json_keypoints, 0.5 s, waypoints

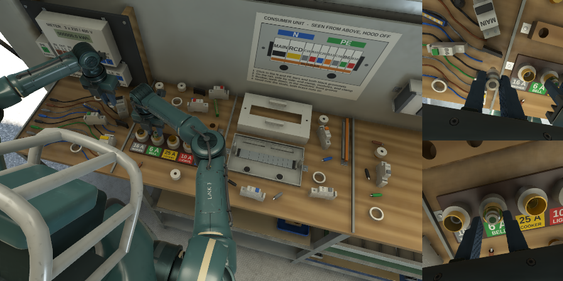R 506 105 74, 1 0 -100, 0 -100 0, 30. L 535 269 168, 0 0 -100, 1 -100 0, 20. Base. Camera 26 -244 943, 49 14 -86, 25 -97 -1
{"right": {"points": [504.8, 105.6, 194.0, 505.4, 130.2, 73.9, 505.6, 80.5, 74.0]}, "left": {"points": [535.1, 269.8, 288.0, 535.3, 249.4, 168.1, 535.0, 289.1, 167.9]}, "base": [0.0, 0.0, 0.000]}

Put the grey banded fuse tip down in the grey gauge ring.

{"right": {"points": [540.2, 51.7, 235.9, 546.4, 78.9, 116.1, 550.1, 24.3, 116.4]}, "left": {"points": [527.4, 245.6, 287.0, 527.5, 235.0, 167.1, 527.3, 255.0, 167.0]}, "base": [-0.1, 0.0, 0.000]}
